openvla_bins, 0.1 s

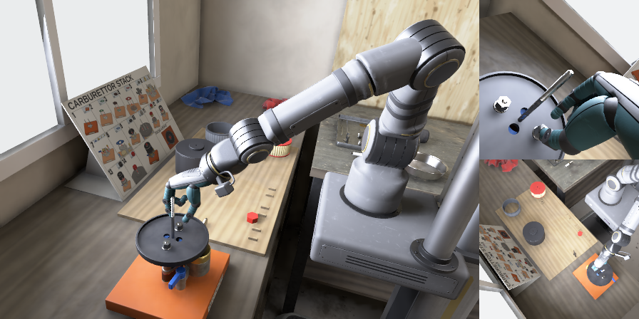R -119 110 682, -19 90 40, -94 -29 20, 7, tips 13 25 104, 13 54 105, 5 36 62. Base. Camera 1430, 9 -87 -49

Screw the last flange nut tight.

128 129 128 128 127 126 30 128 128 128 128 128 128 128 128 128 128 128 128
